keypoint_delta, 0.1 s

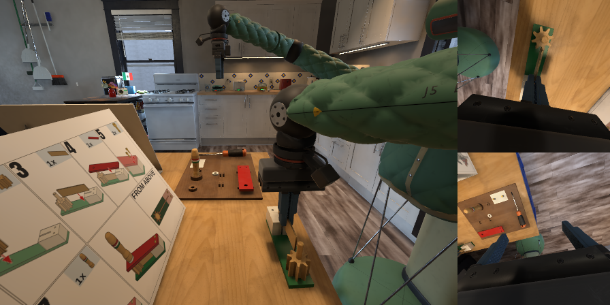R -36 -8 921, 0 100 0, 6 0 100, 110. L 111 262 339, 0 100 0, -100 0 -4, 2. Camera 327, 0 34 94, 100 1 0

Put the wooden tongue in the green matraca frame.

R500500500500500500500500500 L500503499505499501496499501
